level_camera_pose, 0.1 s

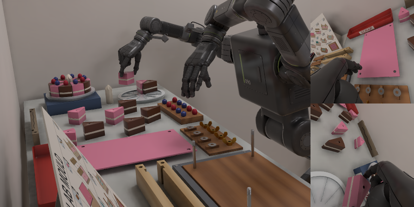R -138 360 1730, -26 96 9, -63 -10 -77, 43, tips 15 7 124, 15 86 126, 6 45 63, -10 42 56, -22 42 51. L 104 322 1252, 0 100 0, 67 0 74, 96, tips 15 12 123, 21 -106 124, 4 -106 125, -13 -107 122, -28 -104 102. Base. Camera 1337, -2 28 96, 100 7 0
R465590682474596509437490423043t500500500i500500500m500500500r500500500l500500500 L526581563500600500567500574096t500500500i500500500m500500500r500500500l500500500 B500500500

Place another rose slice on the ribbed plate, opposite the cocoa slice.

R470590678473596507440489421028t500511500i501490500
